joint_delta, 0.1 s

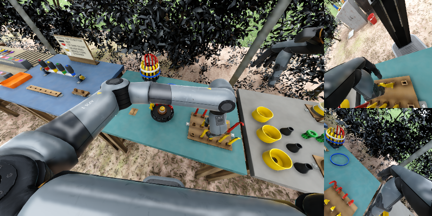R joints 47 115 -30 130 94 -61 44, 510 -328 380, 0 0 -100, 100 0 0, 96, tips 17 -13 122, 29 106 123, 6 107 125, -18 107 121. L joints 76 12 -71 96 91 -79 -71, 387 -190 137, 33 -6 -94, 91 30 30, 11, tips 17 -27 123, 25 -65 125, 6 -44 75, -13 -40 66. Torso joints 679. Base. Camera 124 7 618, 61 7 -79, 11 -99 0

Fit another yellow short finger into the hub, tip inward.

R500501500500501501499500t500500500 L500488481471500515472501t500500500i500501500m500500500r500500500 B500500500
